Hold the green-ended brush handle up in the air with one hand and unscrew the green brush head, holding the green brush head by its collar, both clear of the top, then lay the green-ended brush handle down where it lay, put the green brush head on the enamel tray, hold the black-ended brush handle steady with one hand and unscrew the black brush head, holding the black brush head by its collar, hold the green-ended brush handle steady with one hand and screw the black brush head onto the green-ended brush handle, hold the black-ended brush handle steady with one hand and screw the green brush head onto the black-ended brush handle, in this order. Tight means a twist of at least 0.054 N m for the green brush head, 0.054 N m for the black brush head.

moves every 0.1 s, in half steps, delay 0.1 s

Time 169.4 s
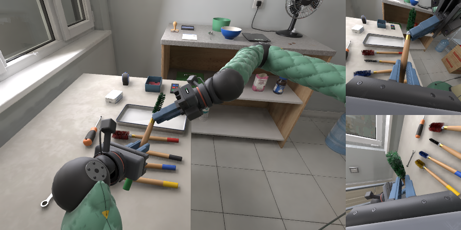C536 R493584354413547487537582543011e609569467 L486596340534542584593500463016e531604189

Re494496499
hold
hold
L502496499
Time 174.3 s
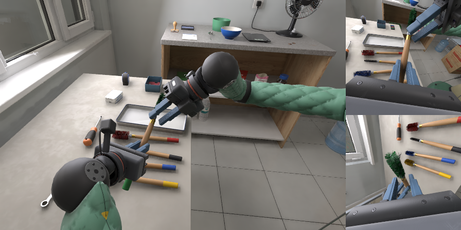C536 R493584354428569496567571523030e592608447 L486596340534542584593500462016e531604189

R497496500504498499470
R497496500503498498500
hold
hold
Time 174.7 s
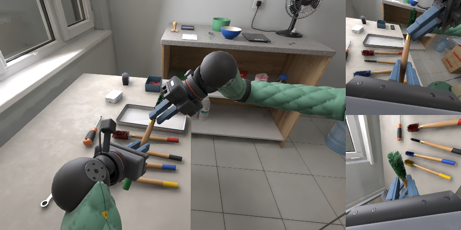C536 R492584354429570497567570526013e591607447 L486596340534542584593500462016e531604190

R503498500501500502500
R503498500506490515500
R503498500514476532500
R502500503521462552500
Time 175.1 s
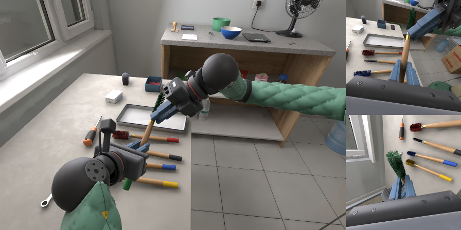C536 R492584354424565495561573531011e593607448 L486596340534542584593500463016e531604189

R501500504526452565500e603542558
R504500505529446573500
R502498503529448573500
R503500500528450571500
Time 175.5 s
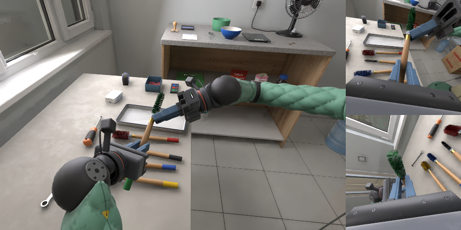C536 R492584354408529474509582557011e611614459 L486596340534542584593500463016e531604189

R502502499527450567500e575530524 L502498496
R503500500529452566500
R502500499526454565500
R500498500525454564500
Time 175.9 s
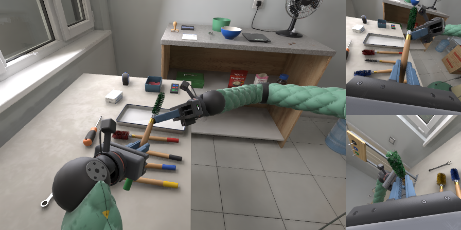C536 R492585355417493444452560564011e628619466 L486596340534542584593500463016e531604189

R500498500525454564500e478418521
R501496502526454565500
R501496502529452570500
R500498500532448573500
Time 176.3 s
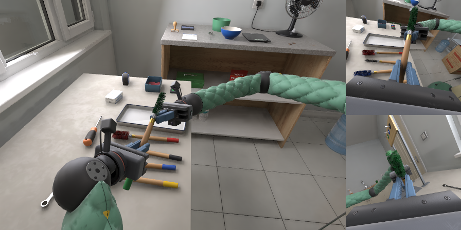C536 R492585355449473418414518548011e627605470 L486596341533542584593500463016e531604189

R499498498534446577500
R499496498536442583500
R500494497537440584500 L502496496
R500494497540436588500
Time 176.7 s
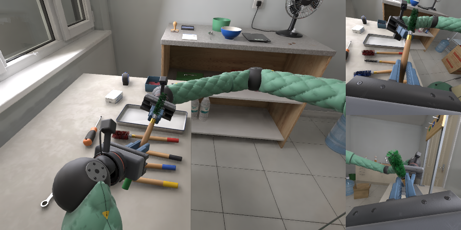C536 R491585356500480402409459509011e610598463 L486596340534542584593500463016e531604189

R501492494541436589500e374440417
R501492494539434590500e385432416
R502490493539436590500e403426422
R504492495538436589500e423424433
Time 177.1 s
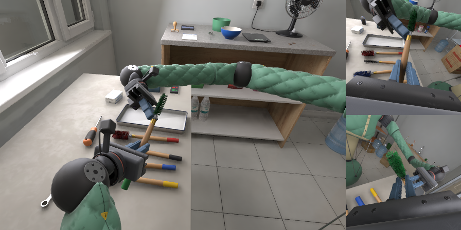C536 R491585356545521413458419459011e588586449 L486596340535541584592500462016e531604189

R504490495539436590500 L503496500
R504492495540436588500
R505492496540436588500
R505494496538436589500
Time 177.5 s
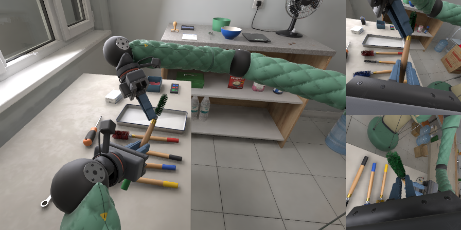C536 R491584355546572449535432436011e577570440 L486596340535541584592500461016e531605189

R505494496538434589500e512448509
R505494496538434589500
R506494498537436587500
R506496498538434589500
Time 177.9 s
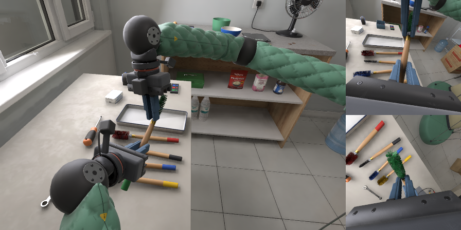C536 R491584354505599486588489454011e580558443 L486596340535541584592500461016e531605189

R504496499538434589500e547522547
R504498499538434589500
R504500499538434589500
R504500499538436589500 L503498500
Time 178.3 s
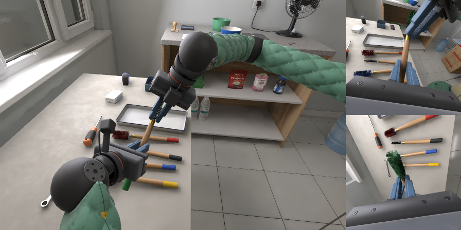C536 R492584355447585500584553503011e591560454 L486596340534542584593500462016e531604189

R506498498533444578500
R506498498526456558500
R503498498516472535500
R503498498
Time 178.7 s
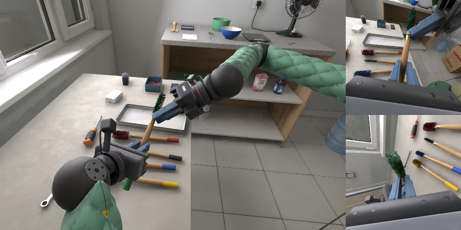C536 R493584355414550488542581541011e606569465 L486596340534542584593500462016e531604189

R502498496502496503500
hold
R502498499500500500519
hold
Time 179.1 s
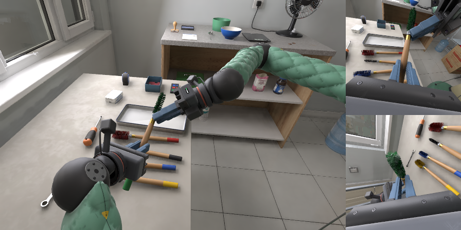C536 R493584355413547487538582543011e609570467 L486596340534542584593500462016e531604189

hold
hold
hold
R500494497496508488500e478484487
R499492496492520469500
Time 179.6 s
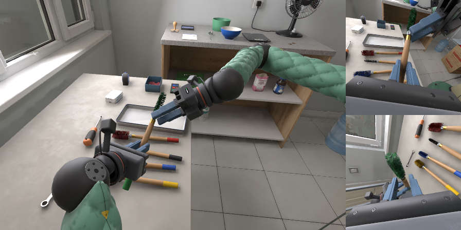C536 R493584355413547487538582543030e609570467 L486596340534542584593500462016e531604190

R498492494481536444500
R500494493473552426500
R498492494466564413500
R499494496465566412500e413470425
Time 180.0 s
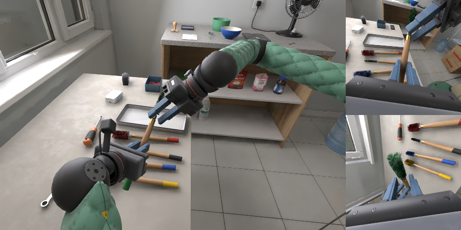C536 R492583354433574498573566520030e597562459 L486596340534542584593500462016e531604189

R500494497463568410500
R500494500463568410500
R500496500465566412500
R498498501465566412500 L503496500
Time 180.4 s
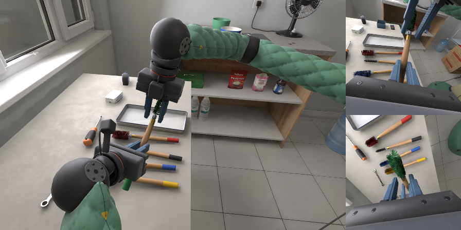C536 R491583354489599494594508468030e583558445 L486596340534542584593500462016e531604189

R500500503464564415500
R500500503463566413500
R502500503465566412500
R503500500463564413500e495572494
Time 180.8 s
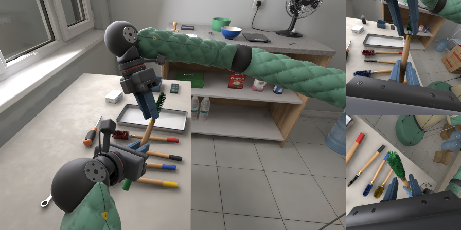C536 R491583355540583462554445436030e575566438 L486596340534542584593500462016e531604189

R504502502463566413500
R502502503463568413500
R504502502463568413500
R506500501463566413500e570580555
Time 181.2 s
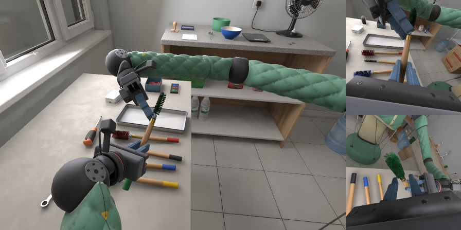C536 R490584355551537423479418446030e580581442 L486596340534542584593500462016e531604189

R506502501462568411500
R506500501464566415500
R507502500463568413500
R506502498464566415500
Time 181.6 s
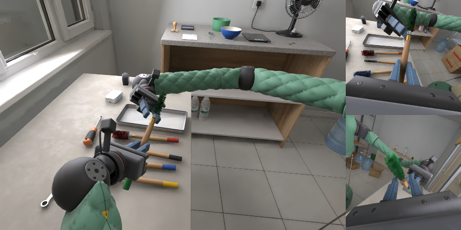C536 R491584355518492402418444490030e599595457 L486596340534542584593500462016e531604189

R508500497466562421500
R506498495470560425500 L499498496
R506500495471558427500
R506498495473552433500
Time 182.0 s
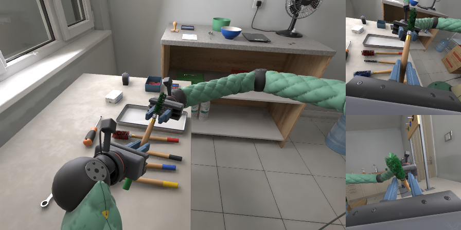C536 R491584355462474411408503538030e621602468 L486596340534542584593500462016e531604189

R506498495475550436500
R507498492476548438500
R507498492476548438500e492554479
R507496492476548441500e468508484
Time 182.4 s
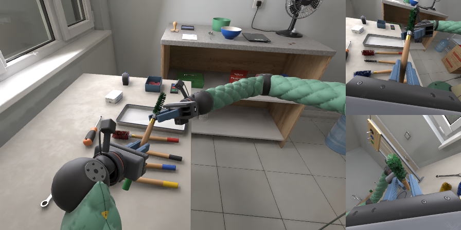C536 R492584355424488436440551562030e629611470 L486596340534542584593500462016e531604189

R504492495474550437500e445474486
R504490495475550436500e425468476 L503496498
R504492495475552432500e407474462
R502492496473554430500e392470448
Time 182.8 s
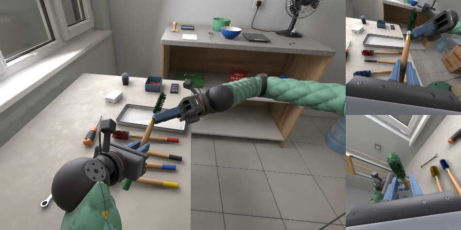C536 R492584355408518465492579561030e620609466 L486596340534542584593500462016e531604190

R502492493471556424500e379464437
R504492492476550433500e392466438
R504492495481540447500e415470446
R503492498488526467500
